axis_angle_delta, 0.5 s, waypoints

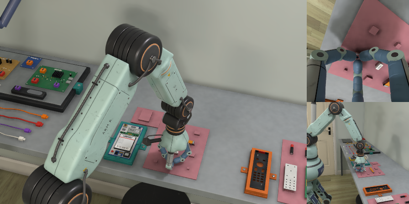R 447 -45 865, 0 0 -100, 95 30 0, 8, tips 0 -12 133, 10 6 133, -10 6 133. Base. Camera -501 -532 1989, 66 40 -63, 54 -84 4

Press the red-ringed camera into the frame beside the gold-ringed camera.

position: 0.6 3.7 2.9; gripper: 0.0; thumb: 0.0 0.5 -0.4; index: -0.8 -0.5 -0.7; middle: 0.8 -0.5 -0.7
